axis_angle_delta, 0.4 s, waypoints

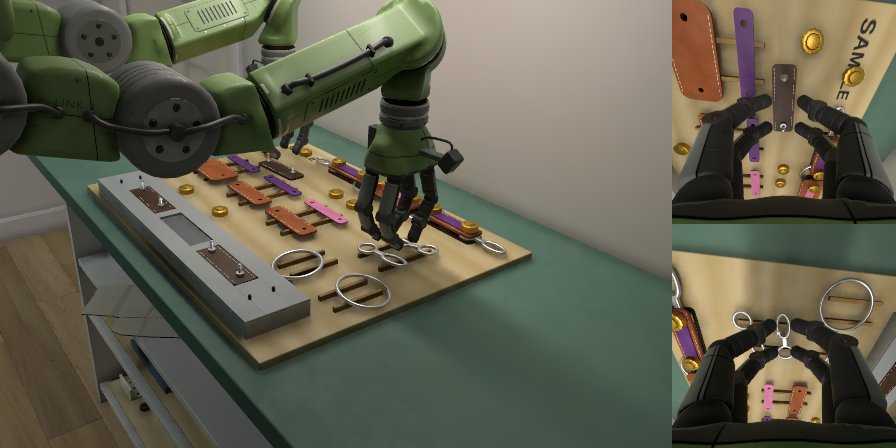R 515 -222 65, 0 1 -100, -99 -12 0, 14, tips 18 -15 146, 18 15 147, -18 15 147, -18 -15 146. L 579 172 58, 0 0 -100, 100 7 0, 27, tips 18 22 146, 18 -22 146, -18 -22 147, -18 22 147. Base. Camera -7 -791 442, 54 72 -43, 81 -59 2

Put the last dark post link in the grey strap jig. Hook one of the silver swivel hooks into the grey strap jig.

right position: 0.1 0.0 -3.1; rotation: -0.18 0.01 0.98 2.3; gripper: 1.5; thumb: 0.0 0.0 0.0; index: 0.0 0.0 0.0; middle: 0.0 0.0 0.0; ring: 0.0 0.0 0.0
left position: 0.0 0.0 -3.1; rotation: 0.07 0.13 0.99 0.5; gripper: 2.8; thumb: 0.0 0.0 0.0; index: 0.0 0.0 0.0; middle: 0.0 0.0 0.0; ring: 0.0 0.0 0.0
